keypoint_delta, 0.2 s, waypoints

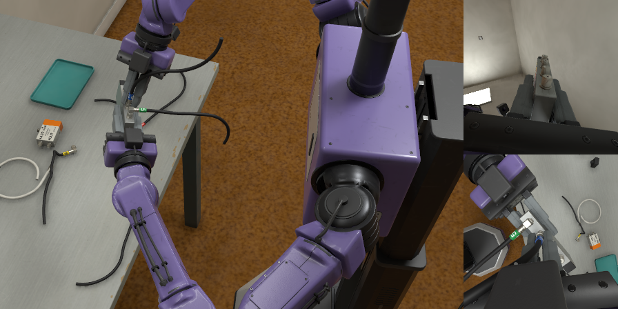R -164 899 862, -33 88 -34, -92 -22 32, 11. L -180 940 856, -20 0 98, -95 -26 -19, 24. Camera 2049, 3 78 63, 100 -4 0

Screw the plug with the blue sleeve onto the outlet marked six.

R518503490460491511488499521 L501500500520505503476493495
